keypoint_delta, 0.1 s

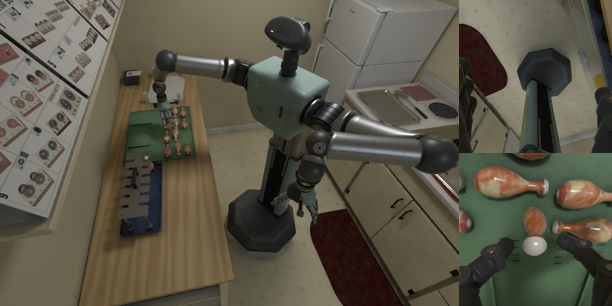R -394 1003 1215, 0 100 0, 33 0 -94, 45, tips 0 -33 145, 23 102 129, 0 31 147, -23 103 129. L 246 775 437, 1 100 0, -94 1 33, 126, tips 0 76 145, 23 -74 147, 0 -74 147, -23 -74 147. Base. Camera 1106, 1 74 68, 100 -1 0

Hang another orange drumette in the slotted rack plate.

R500500500501500496498500505t500503500i500500500m500496500r500500500 L500500500500500500500500500 B500500500
